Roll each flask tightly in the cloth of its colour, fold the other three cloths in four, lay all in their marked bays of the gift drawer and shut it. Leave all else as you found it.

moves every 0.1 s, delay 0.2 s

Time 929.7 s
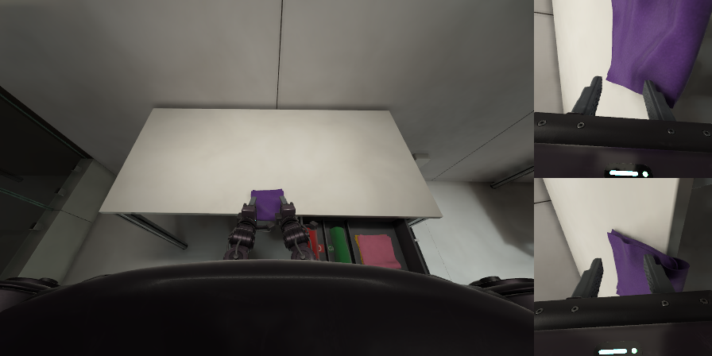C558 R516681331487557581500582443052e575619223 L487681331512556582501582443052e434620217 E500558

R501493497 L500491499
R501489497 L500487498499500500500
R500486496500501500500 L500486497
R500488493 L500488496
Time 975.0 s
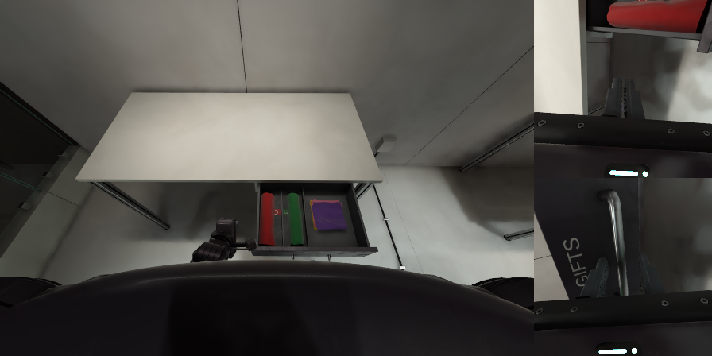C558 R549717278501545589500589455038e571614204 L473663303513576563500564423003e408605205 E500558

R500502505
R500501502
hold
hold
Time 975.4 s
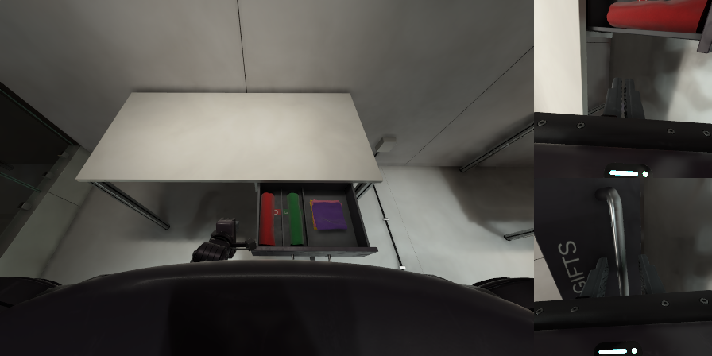C558 R549718280501545589500589455038e570615206 L473663303513576563500564423003e408605205 E500558

R500500500500500500493
hold
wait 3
R500500499500500500493
hold
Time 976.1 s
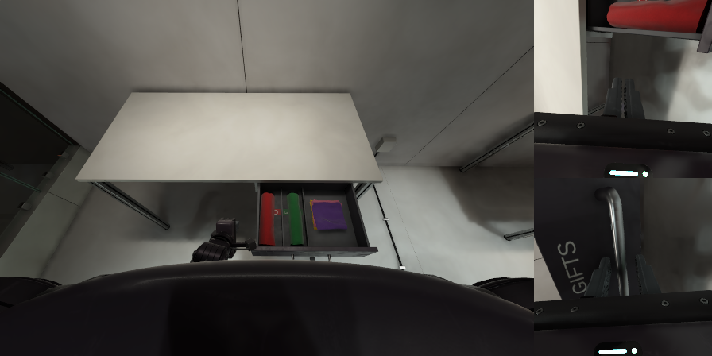C558 R549719280501545589500589455031e570615206 L473663303513576563500564423003e408605204 E500558

R500500500500500500493
hold
R500499500500500500493
hold
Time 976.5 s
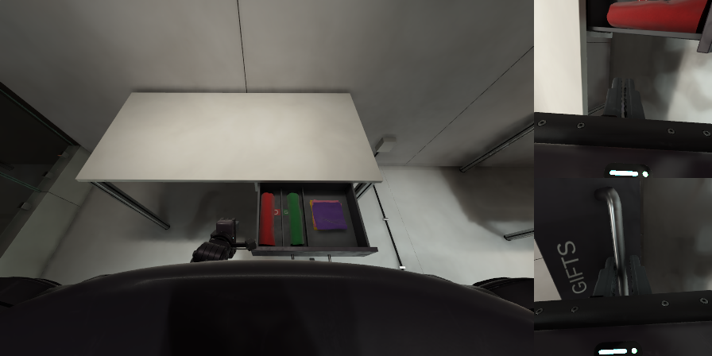C558 R549719280501545589500589455017e570615206 L473663303513576563500564423003e408605205 E500558

R500501498500500500496
hold
hold
hold
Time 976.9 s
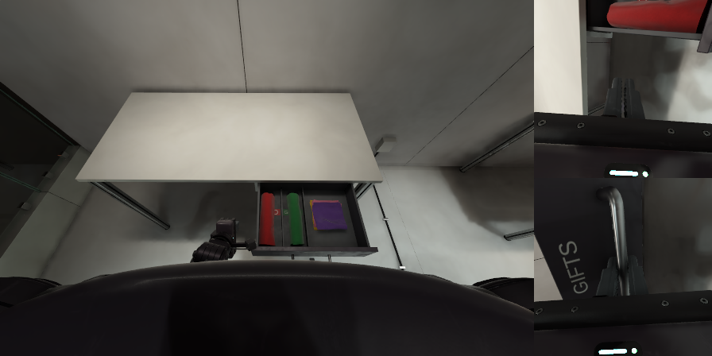C558 R549718280501545589500589455012e570615206 L473663303513576563500564423003e408605205 E500558

hold
R500501499
R500501500
R500501502
R500501505
R500501509
R500501514
R500501518
R500501520
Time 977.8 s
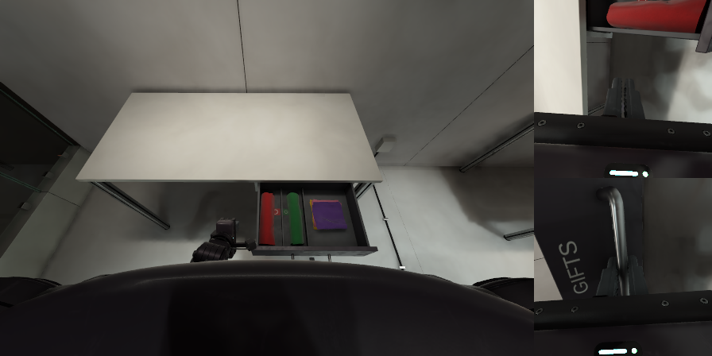C558 R549718282501545589500589455012e570616208 L473663303513576564500564423003e408606205 E500558

R500501521
R500501522
R500501523
R500501523
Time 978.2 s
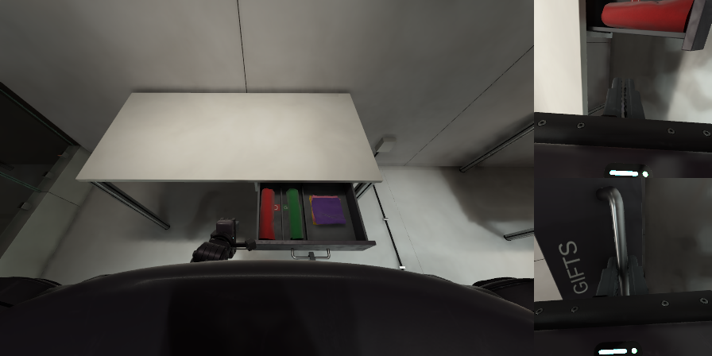C558 R549718289501545589500589455012e571617210 L473663303513576563500564423003e408605205 E500558

R500501523
R500501523
R500501522
R500501522
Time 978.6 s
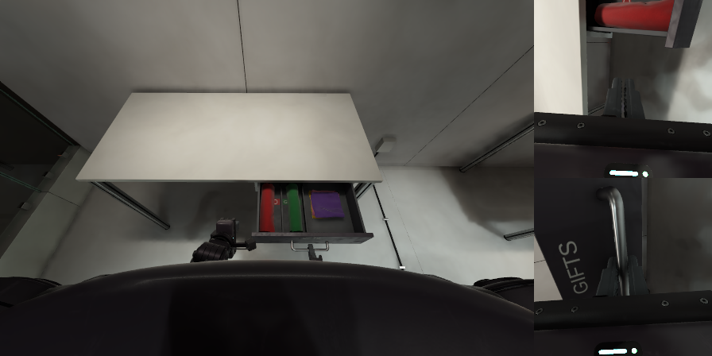C558 R549718297501545589500589455012e571618214 L473663303513576563500564423003e408605205 E500558

R500501522
R500501523
R500501523
R500501523
